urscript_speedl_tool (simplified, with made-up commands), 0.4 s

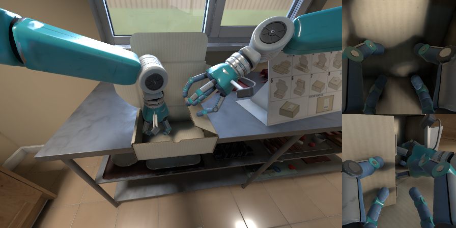R 64 184 282, -71 70 -8, -57 -51 64, 55, tips 0 -37 125, 31 0 123, 0 31 123, -31 0 123. L -51 306 302, -2 99 16, -62 12 -77, 58, tips 0 36 123, 36 0 123, 0 -36 123, -36 0 123. Base. Head -7 39. Camera 326, 0 63 78, 100 0 0

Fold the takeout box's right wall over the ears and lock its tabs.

right: speedl(in_tool([-0.002, 0.001, -0.001, 0.00, 0.00, 0.00]), a=5)
right: rq_move(139)
right: set_thumb([0.000, 0.008, -0.002])
right: set_index([0.000, 0.000, 0.000])
right: set_middle([0.000, 0.000, 0.000])
right: set_ring([0.000, 0.000, 0.000])
left: speedl(in_tool([-0.005, -0.010, -0.026, -0.02, 0.03, 0.01]), a=5)
left: rq_move(132)
left: set_thumb([0.000, -0.009, -0.003])
left: set_index([-0.003, 0.000, -0.001])
left: set_middle([0.000, 0.000, 0.000])
left: set_ring([0.000, 0.000, 0.000])
set_base([0.000, 0.000, 0.000])
set_head([0.00, 0.00])
